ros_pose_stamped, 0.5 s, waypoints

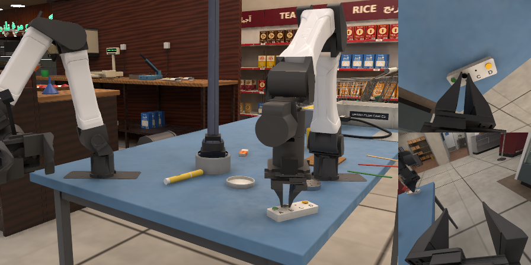R 308 -368 120, 73 62 -28, 64 -77 -3, 75. L 313 149 26, 0 2 -100, 13 99 1, 12. Camera 1051 5 305, -98 -4 -18, -4 100 0
right_pose: {position: {x: 0.3077, y: -0.3683, z: 0.1198}, orientation: {x: -0.755, y: -0.263, z: -0.559, w: 0.218}}
right_gripper: {position: 0.0750}
left_pose: {position: {x: 0.3131, y: 0.1488, z: 0.0260}, orientation: {x: -0.064, y: -0.998, z: -0.007, w: 0.002}}
left_gripper: {position: 0.0120}

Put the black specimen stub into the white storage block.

left_pose: {position: {x: 0.3143, y: 0.1490, z: 0.0292}, orientation: {x: -0.064, y: -0.998, z: -0.009, w: 0.001}}
left_gripper: {position: 0.0270}
